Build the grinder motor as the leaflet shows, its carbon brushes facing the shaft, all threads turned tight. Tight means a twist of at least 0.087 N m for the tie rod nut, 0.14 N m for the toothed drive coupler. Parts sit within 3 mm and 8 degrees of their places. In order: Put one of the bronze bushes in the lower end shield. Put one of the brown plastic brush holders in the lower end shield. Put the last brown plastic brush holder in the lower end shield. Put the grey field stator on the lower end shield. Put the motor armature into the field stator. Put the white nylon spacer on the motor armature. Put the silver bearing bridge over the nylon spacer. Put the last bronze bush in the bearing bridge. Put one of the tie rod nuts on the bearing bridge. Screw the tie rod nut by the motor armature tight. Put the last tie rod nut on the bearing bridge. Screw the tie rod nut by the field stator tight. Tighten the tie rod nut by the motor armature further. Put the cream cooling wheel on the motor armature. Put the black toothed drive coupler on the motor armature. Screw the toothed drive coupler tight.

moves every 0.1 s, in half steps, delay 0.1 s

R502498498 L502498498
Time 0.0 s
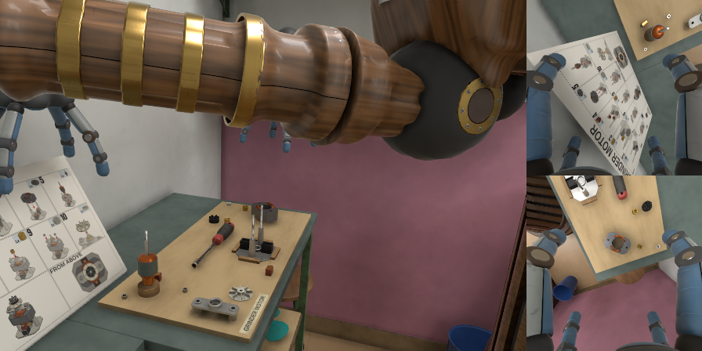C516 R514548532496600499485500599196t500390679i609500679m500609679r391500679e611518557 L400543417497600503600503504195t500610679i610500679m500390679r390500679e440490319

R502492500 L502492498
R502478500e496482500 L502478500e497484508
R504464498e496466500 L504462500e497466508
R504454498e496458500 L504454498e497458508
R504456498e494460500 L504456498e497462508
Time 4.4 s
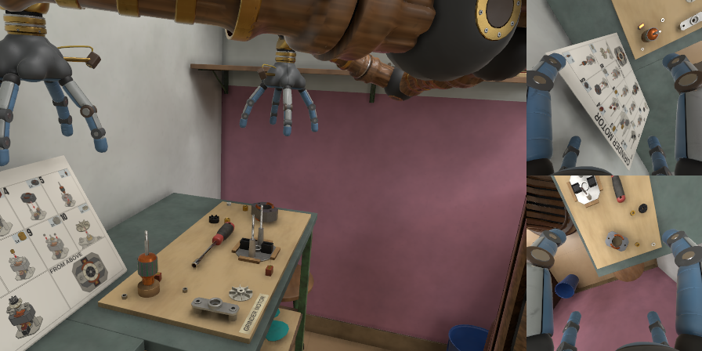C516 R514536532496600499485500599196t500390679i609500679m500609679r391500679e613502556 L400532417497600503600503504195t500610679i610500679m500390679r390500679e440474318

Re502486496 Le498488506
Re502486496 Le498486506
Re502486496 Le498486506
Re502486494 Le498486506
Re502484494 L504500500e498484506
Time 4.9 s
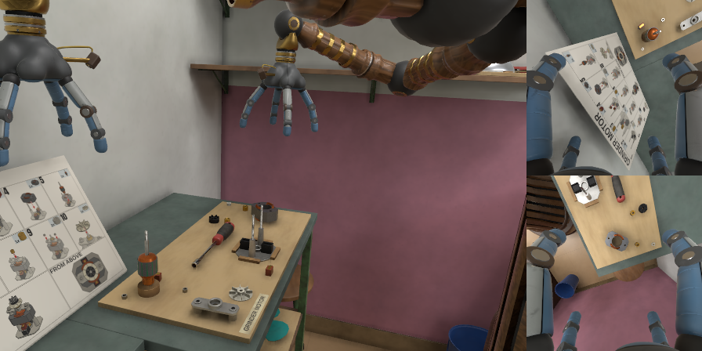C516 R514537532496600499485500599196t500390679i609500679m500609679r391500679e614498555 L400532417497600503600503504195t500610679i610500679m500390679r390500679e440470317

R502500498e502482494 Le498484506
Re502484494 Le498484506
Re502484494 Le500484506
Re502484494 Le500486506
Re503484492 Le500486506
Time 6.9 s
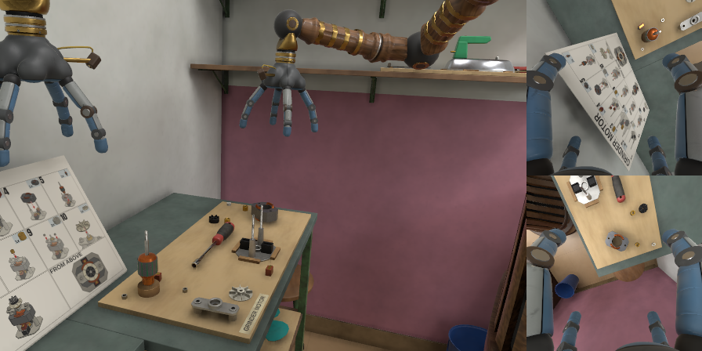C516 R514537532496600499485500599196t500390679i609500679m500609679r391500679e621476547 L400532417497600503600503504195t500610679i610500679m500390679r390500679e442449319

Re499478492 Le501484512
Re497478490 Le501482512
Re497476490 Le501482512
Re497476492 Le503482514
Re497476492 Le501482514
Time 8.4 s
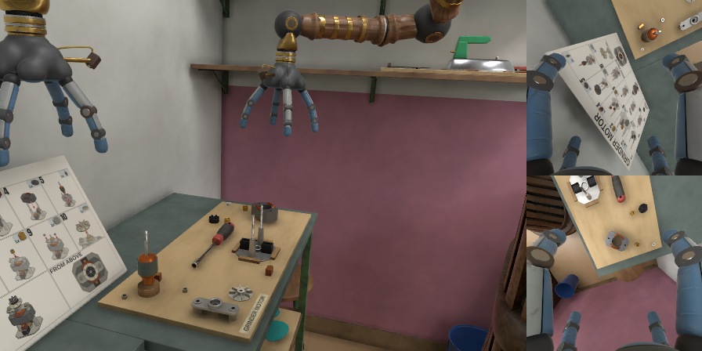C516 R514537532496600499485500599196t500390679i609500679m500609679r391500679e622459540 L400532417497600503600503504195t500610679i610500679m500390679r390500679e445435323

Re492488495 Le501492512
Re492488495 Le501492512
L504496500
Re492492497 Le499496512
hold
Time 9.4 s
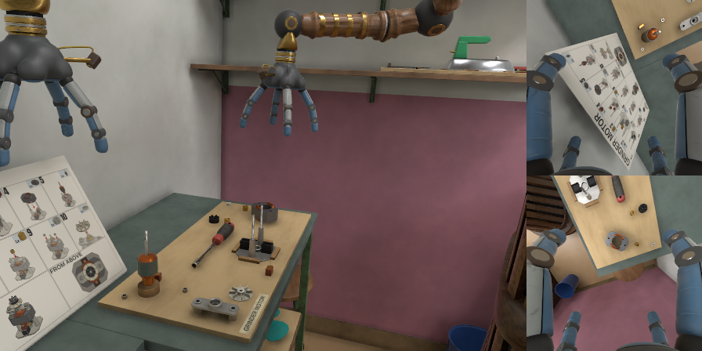C516 R514537532496600499485500599196t500390679i609500679m500609679r391500679e622455538 L401532417497600503600503504195t500610679i610500679m500390679r390500679e446432324

hold
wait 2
L504498502502498500500
L508500505502496498500
L510500505502494498500
L510500507504494496500
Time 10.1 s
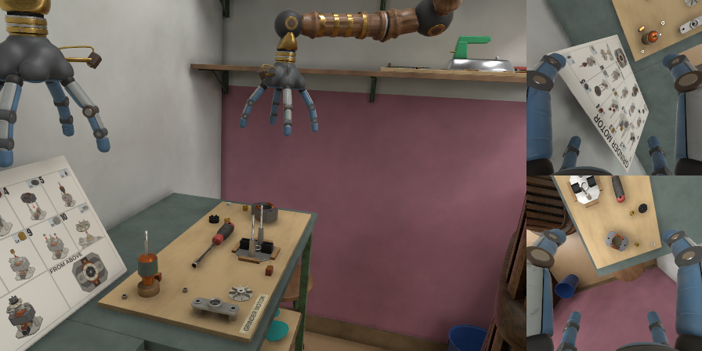C516 R514536532496600499485500599196t500390679i609500679m500609679r391500679e622455539 L401532418498600504600502506195t500610679i610500679m500390679r390500679e446433324

L511500511506492496500
L515502513506490496500
L517502515508488495500
L519502515510486493500
L519502517510484493500e512528505
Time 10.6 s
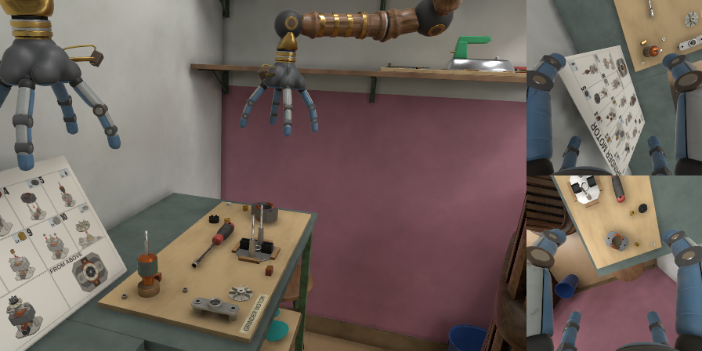C516 R514536532496600499485500599196t500390679i609500679m500609679r391500679e622455539 L405533423502599511599496517195t500610679i610500679m500390679r390500679e448436323

L519502519510482493500e514532507
L523502522511482491500e514530507
L523500524513480489500e514528505
L522500526513478487500e516530505
L522498527513476487500e518534505
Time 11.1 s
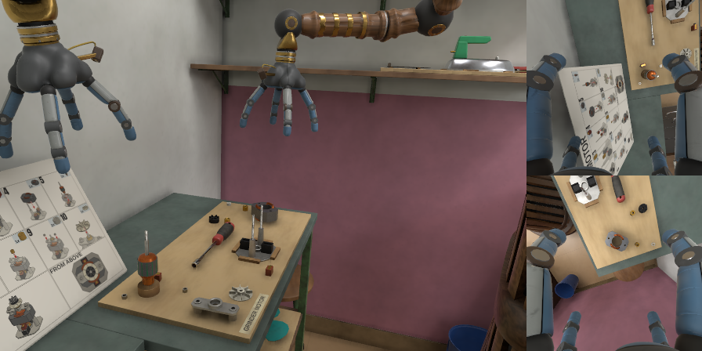C516 R514536532496600499485500599196t500390679i609500679m500609679r391500679e622455538 L411534430510597524592482536195t500610679i610500679m500390679r390500679e452444322

L522496527515476487500
L524496528515474485500
L522494529515472483500
L522492531517470481500e526540506
L520488529517468481500e532546506
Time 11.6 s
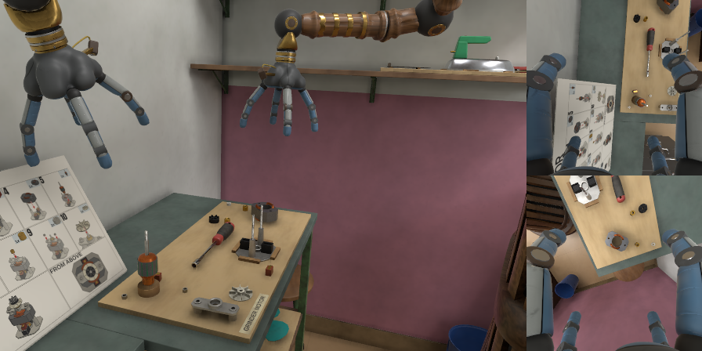C516 R514536532496600499485500599196t500390679i609500679m500609679r391500679e622455539 L417532439516590541575462554195t500610679i610500679m500390679r390500679e458454321

L520488529517468479500e532544506
L518486531518468477500e530540508
L516484529518466475500e531542510
L512480527518464473500e534542508
L510478527520464471500e535542510
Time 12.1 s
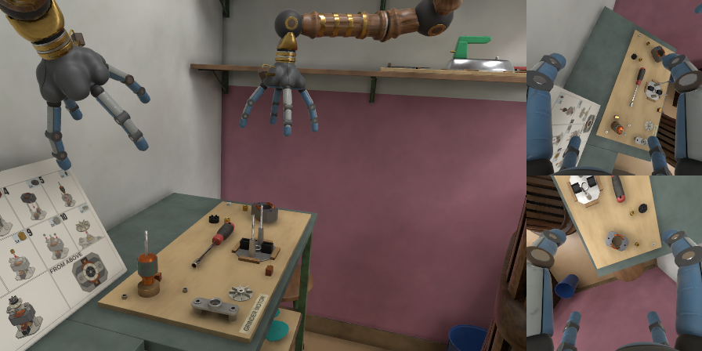C516 R514536532496600499485500599196t500390679i609500679m500609679r391500679e621455538 L420528447520579558546440566195t500610679i610500679m500390679r390500679e468465321

L508476525520464469500e539542513
L505476520520464467500e541542513
L501474518520464467500e541542515
L499472516520462465500e543542515
L495472512521462461500e547540517
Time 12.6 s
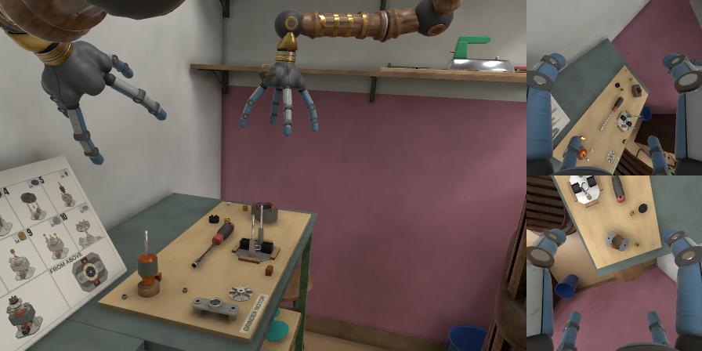C516 R514536532496600499485500599196t500390679i609500679m500609679r391500679e621455538 L420520454517558579495420560195t500610679i610500679m500390679r390500679e480477323

L491470507523462459500e547540519
L488470503523462459500e549538519
L484470497525464460500e551538521
L483472491525464458500e553536523
L481474487525464454500e554534526
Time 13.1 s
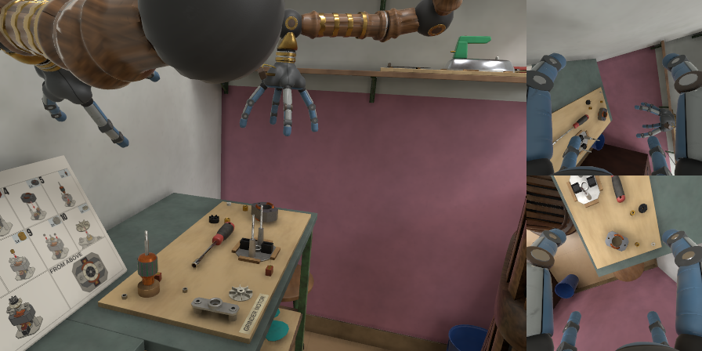C516 R514536532496600499485500599196t500390679i609500679m500609679r391500679e621455539 L416512455507537593449421536195t500610679i610500679m500390679r390500679e495488327

L479476481527464454500e554532528
L478480474529466454500e554530528
L474482470529466452500e554528532
L472486472529466452500e554526536
R502498498 L469496482531462454500e553522542
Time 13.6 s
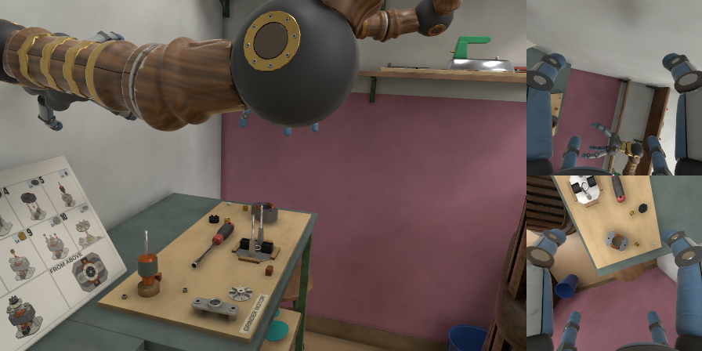C516 R514536532496600499485500599196t500390679i609500679m500609679r391500679e621455539 L407506449487513598413451495195t500610679i610500679m500390679r390500679e512497335

L466512504529460462500e549518545
L468526530520460473500e535514544
L477536549511464485500e525510540
L485542551503466492500e520508535
L489546547498468494500e518506533
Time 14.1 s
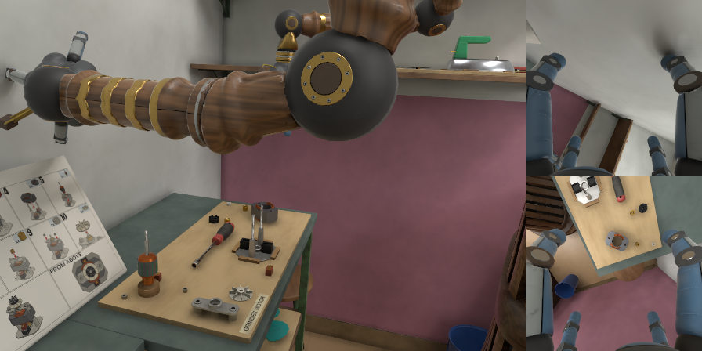C516 R515536532496600499485500599196t500390679i609500679m500609679r391500679e621455538 L399513456456504590413475458195t500606680i610500679m500390679r390500679e523501346

L491548544498470494500t500505498
L495552540496472494500t500506498
L500550532497472492500t500506498
L503534520503470490500
L505510508509470491500
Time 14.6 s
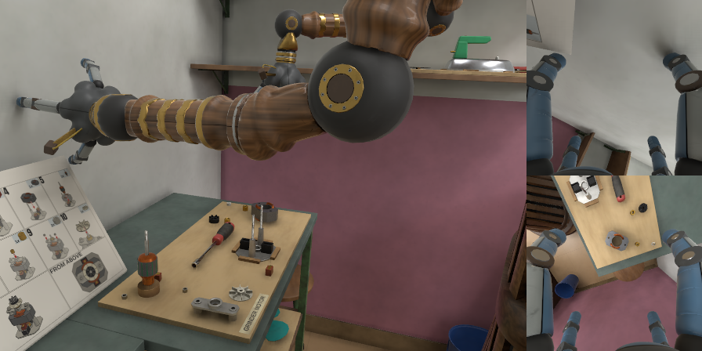C516 R514537533496600499485501599196t500390679i609500679m500609679r391500679e621455539 L397526465431508572428482433195t500612678i610500679m500390679r390500679e528502353

L506484498517468487500t500499501
L501458488529464486500t500498501e517502517
L495438478537462482500
L492428465543460479500
L487432451545462479500
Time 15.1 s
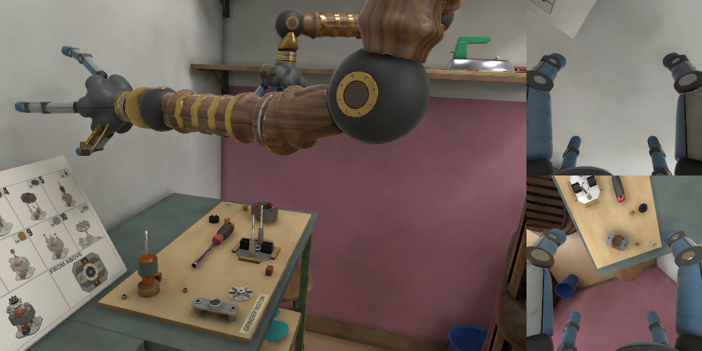C516 R515536533496600499485500599196t500390679i609500679m500609679r391500679e621455539 L396515461413504550451512414195t500610679i610500679m500390679r390500679e535503356

L480438435543462481500
L475442418541458481500
L472446400537456482500
L471450386535458482500
L472456380533458482500
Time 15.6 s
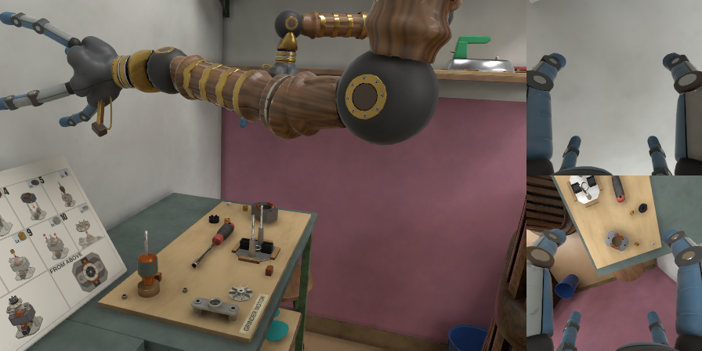C516 R515536533496600499485500599196t500390679i609500679m500609679r391500679e621455539 L388501436402509516490551414195t500610679i610500679m500390679r390500679e537503356

L478464380531458482500
L488472383531460480500
L499478392529464480500
L506484402527466478500e486498503
L514488411527468478500
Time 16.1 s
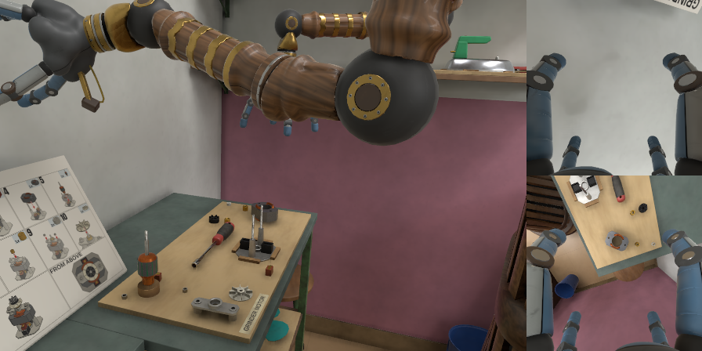C516 R515536532496600499485500599196t500390679i609500679m500609679r391500679e621455539 L386496407404527489527570434195t500610679i610500679m500390679r390500679e536503356

L524490411532468474500
L529492424528472476500
L530496436524476477500
L533498448524480477500
L537500456524484477500
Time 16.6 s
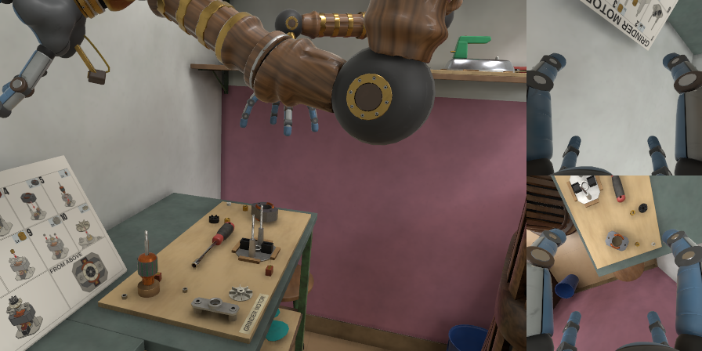C516 R515536532496600499485500599196t500390679i609500679m500609679r391500679e621455539 L394496388417552477556574463195t500610679i610500679m500390679r390500679e535503355

L542504465522486477500
L546512477520492475500
L545522491516500473500
L542532505512508473500
L537538516508516474500
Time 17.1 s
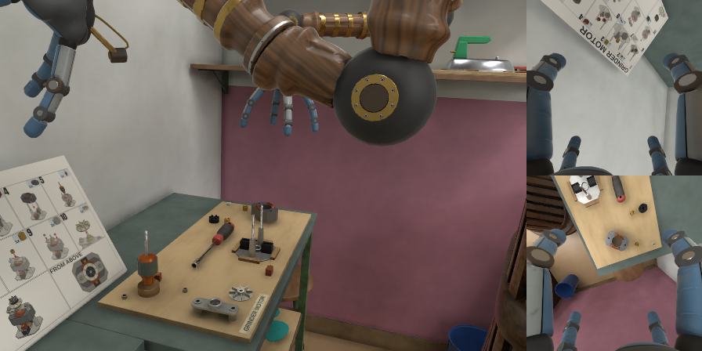C516 R515536532496600499485500599196t500390679i609500679m500609679r391500679e621455539 L407502384433572485574563477195t500610679i610500679m500390679r390500679e535503354

L533542522505520478500
L530542526505522480500
L530542526505522482500
L528542526503522484500
L527540524503522486500
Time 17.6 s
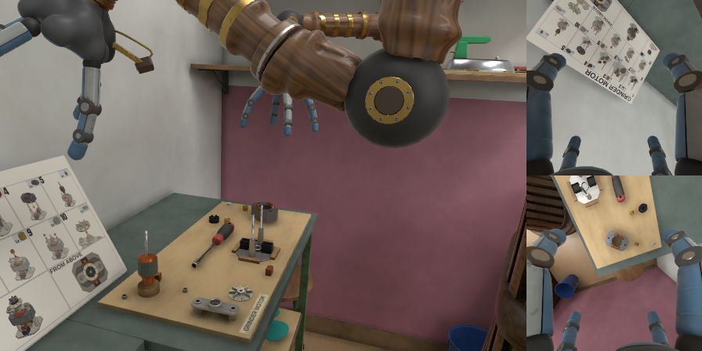C516 R515536532496600499485500599196t500390679i609500679m500609679r391500679e621455539 L415515392445584499578551463195t500610679i610500679m500390679r390500679e539503354

L525534522505522488500
L523530520505520490500
L523528518505518490500e501500492
L521524515503514490500
L523526518505516490500
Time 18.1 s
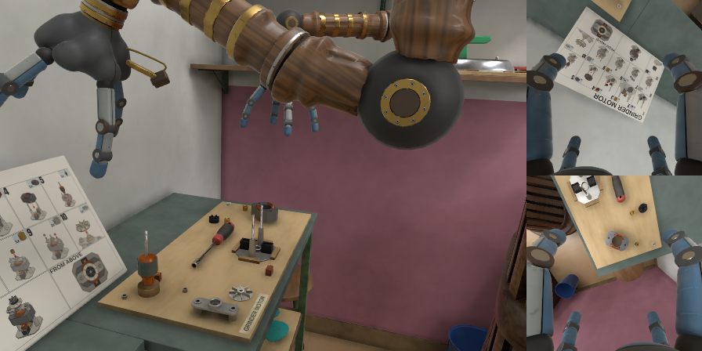C516 R515536532496600499485500599196t500390679i609500679m500609679r391500679e621455539 L421522398453588509575545453195t500610679i610500679m500390679r390500679e542503353

L523526516505516492500
L517518509502512494500
L512510505502508496500
L510508505502506496500
L508506503502504498500
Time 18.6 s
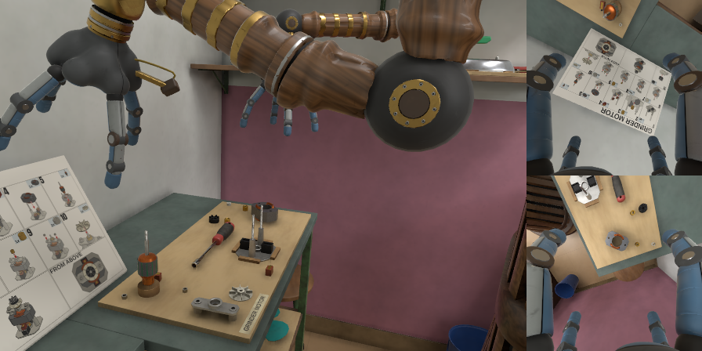C516 R515536532496600499485500599196t500390679i609500679m500609679r391500679e621455539 L426527402460590517572542445195t500610679i610500679m500390679r390500679e543503352

hold
L502500498
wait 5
L502498494
hold
hold
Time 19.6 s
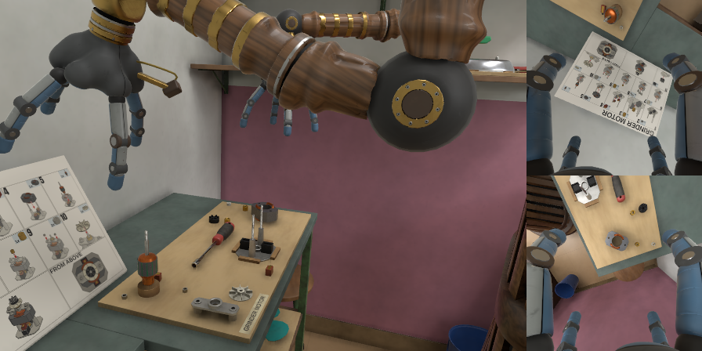C516 R515536532496600499485500599196t500390679i609500679m500609679r391500679e621455539 L426528402460590517572543445195t500610679i610500679m500390679r390500679e544503351

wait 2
R498498496
R494496494500498502500
R489494489500494502500e488508495
R483492487500492504500e485512491
R477490482500492504500e483514489
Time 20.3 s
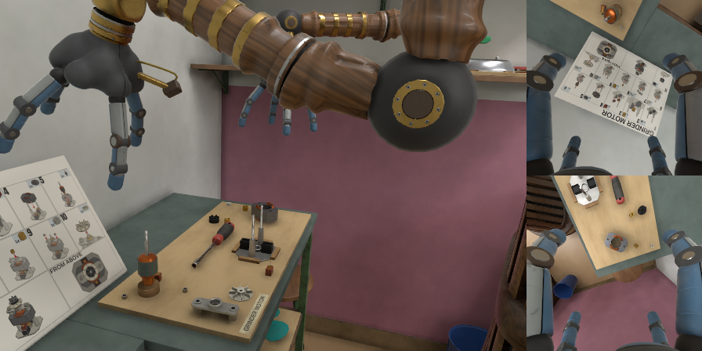C516 R513536531495600499482501598196t500390679i609500679m500609679r391500679e620456538 L426528402460590517572543445195t500610679i610500679m500390679r390500679e544503351

R471488480500490506500e481516487
R467488476497486508500e479520485
R464486474497484508500e477524480
R462484471499484508500e473526478
R460482469499484510500e472528474 L500498498500502500500
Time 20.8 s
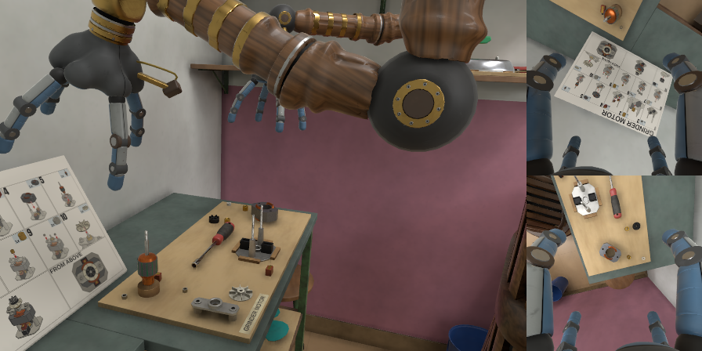C516 R503533526489599496470501595196t500390679i609500679m500609679r391500679e615462533 L426528402460590517572543445195t500610679i610500679m500390679r390500679e544503351

R458482467499482510500e472530472
R456482465499480510500e470532468
R456482463497478512500e470536464 L502500496
R458482461497478512500e473536460
R460484461499478512500e473536456
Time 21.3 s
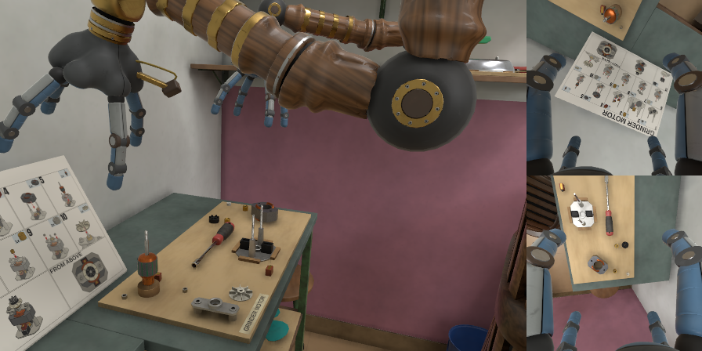C516 R491528517481598491452499588196t500390679i609500679m500609679r391500679e607471524 L426528402460590517572543445195t500610679i610500679m500390679r390500679e544503351

R463486459499476512500e473538452
R467490460499476512500e473540450
R468490462499478512500e475538446
R472492462501478514500e478538442
R476496464501476514500e480538439
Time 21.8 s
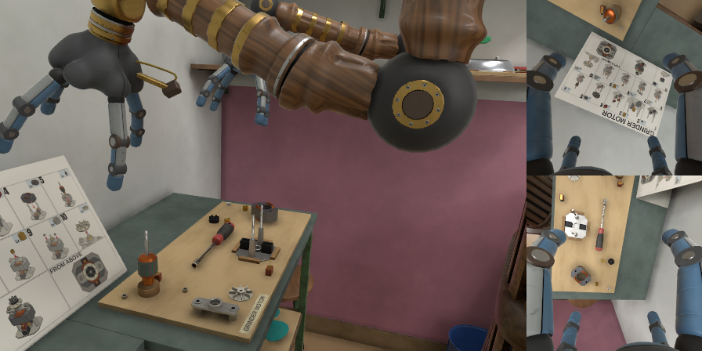C516 R481525507473595484434494575196t500390679i609500679m500609679r391500679e601482510 L426528402460590517572543445195t500610679i610500679m500390679r390500679e544503351

R480498467503476514500e480538435
R482498469505478514500e480534433
R484500473507480514500e482534431
R489500481509482513500e487532429
R495502490513484513500e491530427
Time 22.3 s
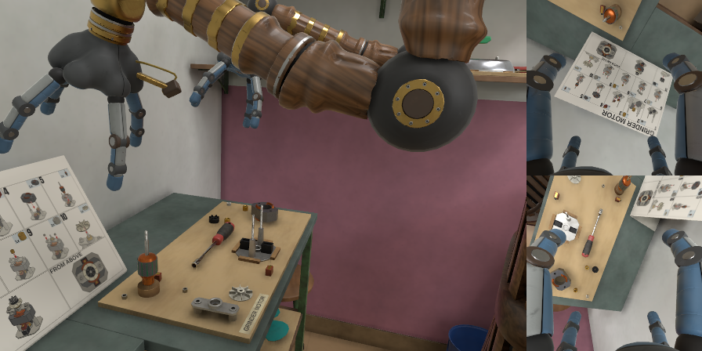C516 R475525499466592481421482559196t500390679i609500679m500609679r391500679e597492491 L426528402460590517572543445195t500610679i610500679m500390679r390500679e544503351

R500506496515486513500e497526428
R506510502517486511500e503524430
R514514505519486509500e507522430
R520520503520486507500e512522433
R524522500520486507500e516518437
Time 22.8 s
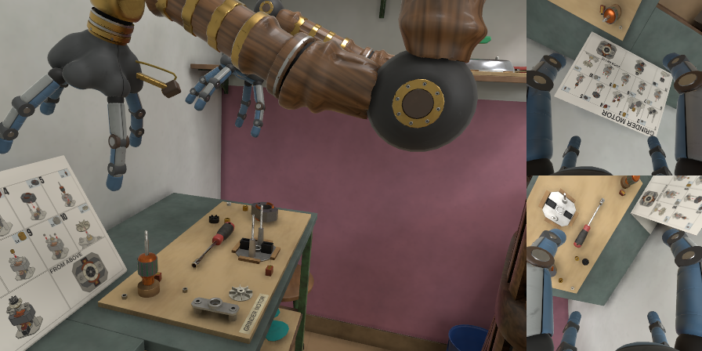C516 R475528500459590489416467542196t500390679i609500679m500609679r391500679e598498471 L426528402460590517572543445195t500610679i610500679m500390679r390500679e544503351

R526524496520484505500e520516443
R531526492520482503500e521512447
R531524488520480503500e525510452
R533524488518480501500e527508458 L502498500
R533526490518480501500e527508462
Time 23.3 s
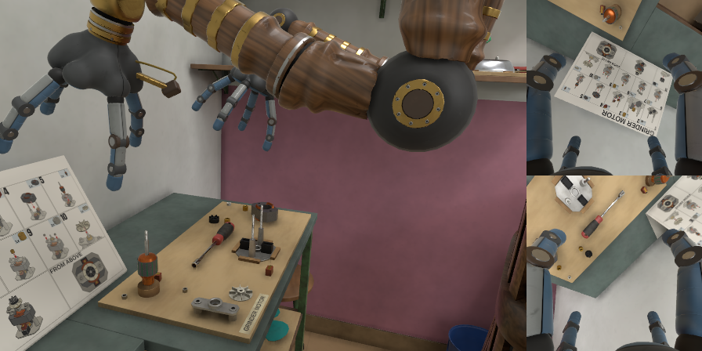C516 R483535498456590497412458520196t500390679i609500679m500609679r391500679e605502457 L426528402460590517572543445195t500610679i610500679m500390679r390500679e544503351

R535526492518480501500
R539526492518480499500
R540524497518480497500
R540524499518480497500
R542522503518482497500e535502482
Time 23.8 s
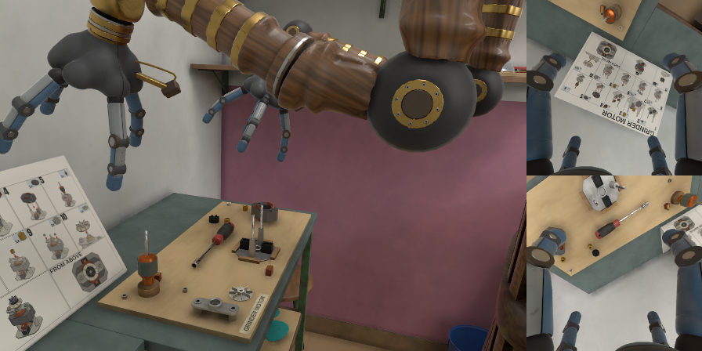C516 R492542497457590504410457495196t500390679i609500679m500609679r391500679e614503447 L426528402460590517572543445195t500610679i610500679m500390679r390500679e544503351

R544520507518482497500e537500488
R548522509520480495500e539500488
R547520511518482495500e535500488
R543516513516484495500e529500492
R539514513514486495500e526498496
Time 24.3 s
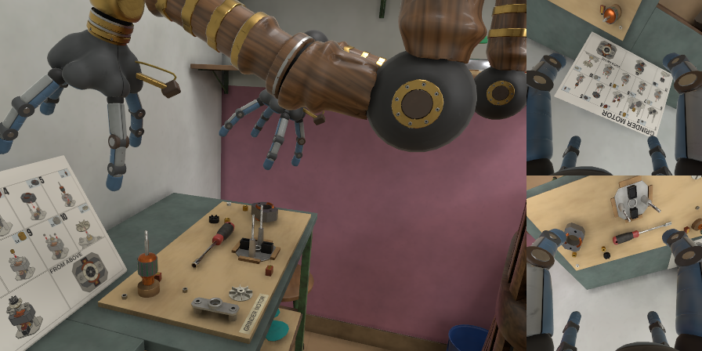C516 R503547499459591511411463473196t500390679i609500679m500609679r391500679e624503443 L426528402460590517572543445195t500610679i610500679m500390679r390500679e544503351

R535512512514486495500e524498498
R533508512512488495500e522498497
R529506512512490495500e518498499
R525506510510490495500e516498499
R523506510508492497500e514498501
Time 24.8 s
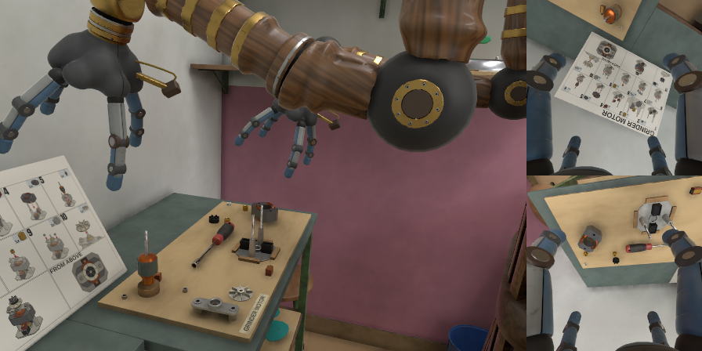C516 R512550503462591518414472458196t500390679i609500679m500609679r391500679e631503442 L426528402460590517572543445195t500610679i610500679m500390679r390500679e544503351

R520504507508494497500
R516502507506496498500
R512500505504496498500
R508500503
hold
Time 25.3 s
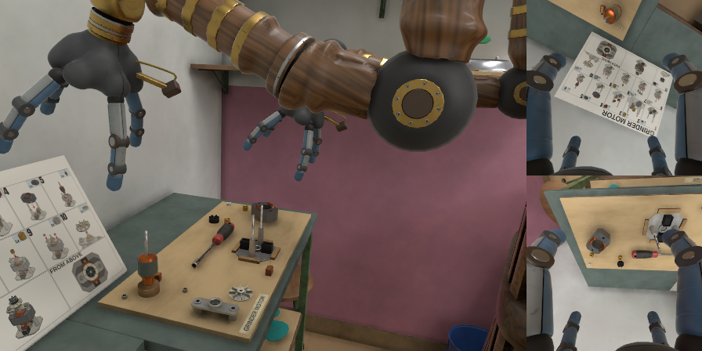C516 R516552505463591521416477452196t500390679i609500679m500609679r391500679e633502442 L426528402460590517572543445195t500610679i610500679m500390679r390500679e544503351

hold
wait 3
R504498498
hold
R504498498
hold
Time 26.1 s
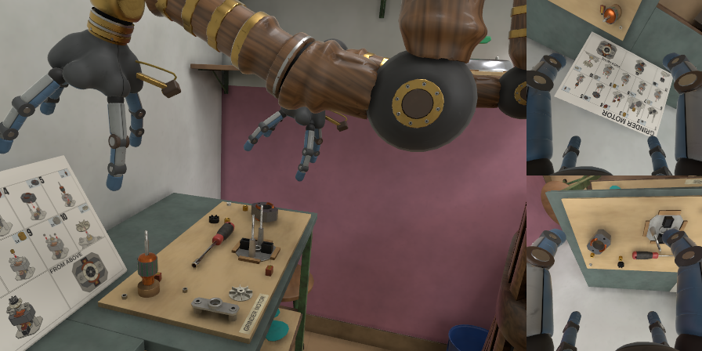C516 R517551505463591521416477452196t500390679i609500679m500609679r391500679e634502442 L426528402460590517572543445195t500610679i610500679m500390679r390500679e544503351

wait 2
B502494507
B506482521
B511468537
B515458550
B518450558
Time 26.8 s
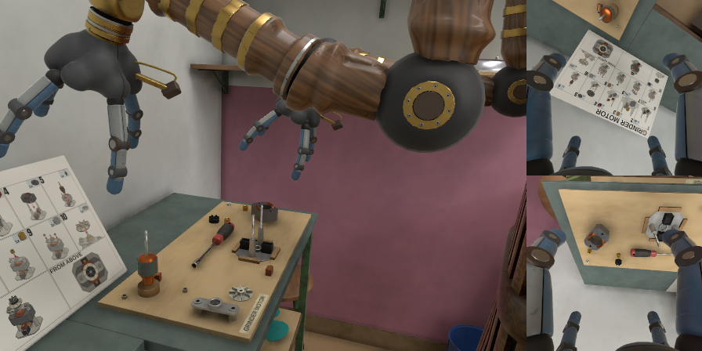C516 R510551506462591518420477445196t500390679i609500679m500609679r391500679e631502457 L428528396459590514576543451195t500610679i610500679m500390679r390500679e551503358

B519447562
B519447562
B518452558
B515461549
B510472535
